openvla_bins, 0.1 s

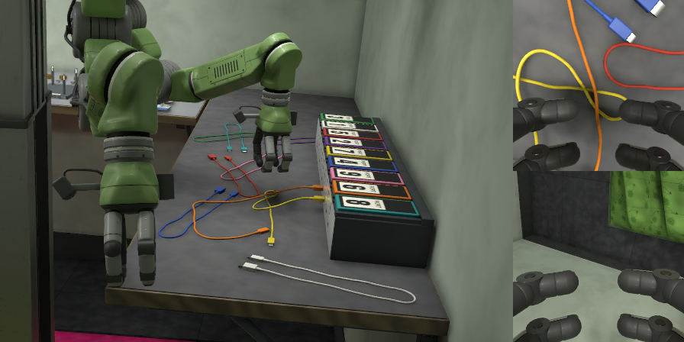R -147 139 799, 5 100 -8, -14 9 99, 26, tips 18 -21 130, 18 21 130, -18 21 130, -18 -21 131. L 30 -2 1471, -7 95 31, -25 -32 91, 26, tips 18 21 131, 18 -21 131, -18 -21 131, -18 21 131. Base. Camera 523, 8 -95 -31

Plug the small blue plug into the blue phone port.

128 128 128 128 128 128 52 128 128 128 128 128 128 128 128 128 128 128 128 119 129 125 129 106 121 53 128 128 128 128 128 128 128 128 128 128 128 128 128 128 128
